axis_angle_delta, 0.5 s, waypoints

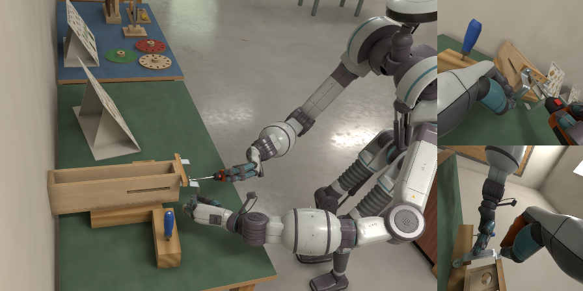R 761 193 969, 97 20 -12, -11 85 52, 34, tips 29 33 153, 30 89 155, 5 86 154. L 865 226 890, 13 -92 -37, -99 -12 -6, 2, tips 20 -41 153, 30 -63 154, 6 -65 154. Base. Camera 1145 1197 1888, -26 -76 -60, -97 23 13

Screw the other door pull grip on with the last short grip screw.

right position: 0.0 0.6 0.2; rotation: -0.15 0.20 -0.97 2.4; gripper: 1.9; thumb: 0.3 4.0 -1.6; index: 0.0 -2.8 -0.8; middle: 0.0 -1.0 -0.3
left position: -0.5 -0.2 0.3; rotation: -0.38 0.92 0.01 5.0; gripper: 0.0; thumb: 0.7 -2.3 -0.8; index: -0.1 1.6 -0.7; middle: 0.1 0.5 -0.3
base: 0.0 0.0 0.0
